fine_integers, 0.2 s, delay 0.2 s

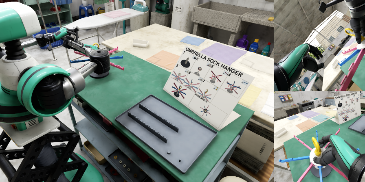R 555 138 1004, 59 31 -75, 47 -88 0, 45, tips 15 17 124, 24 76 125, 6 77 125, -10 40 65, -22 39 59. L 542 335 1073, 83 -18 -52, -42 41 -81, 18, tips 15 -30 125, 24 -63 125, 6 -63 125, -10 -40 66, -21 -39 60. Base. Camera -176 -811 1578, 61 50 -61, 63 -77 0
55468,13785,100398,-27013,-6658,-10313,4472,1500,1678,12418,2357,7614,12504,583,7686,12502,-1024,4041,6534,-2162,3877,5933,54222,33469,107292,-11189,19470,-8402,1791,1515,-3035,12453,2400,-6321,12520,593,-6332,12547,-979,-4009,6579,-2111,-3881,5951,0,0,0

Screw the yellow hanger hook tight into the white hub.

55682,13611,100372,-22471,-13613,-8646,4469,1484,1690,12418,2355,7619,12502,580,7691,12499,-1027,4047,6591,-2098,3913,5934,54229,33414,107306,-11191,19470,-8394,1760,1528,-3034,12455,2402,-6323,12518,592,-6334,12543,-985,-4001,6577,-2130,-3930,5907,0,10,2
